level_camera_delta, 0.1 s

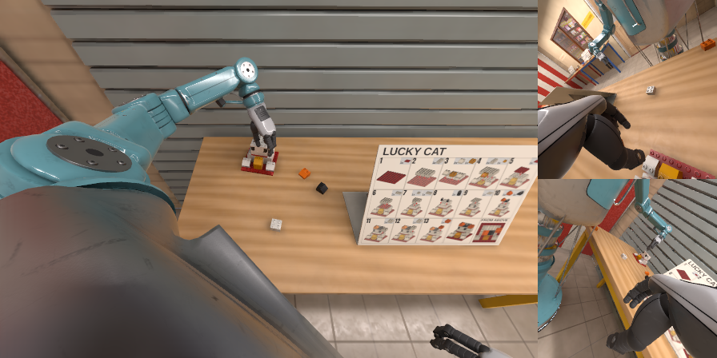R 356 504 -46, -9 99 14, -57 -17 81, 60, tips 15 10 125, 21 84 126, 4 85 125. L -15 446 475, 1 100 0, -64 0 77, 28, tips 15 -17 124, 15 -76 126, 6 -43 74. Base. Head 45 52. Camera 585, 0 79 61, 100 0 0

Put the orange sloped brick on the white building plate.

R502501500500500500500t500500500i500500500m500500500 L502500500500500500501t500501500i500499500m499500500 B526474501
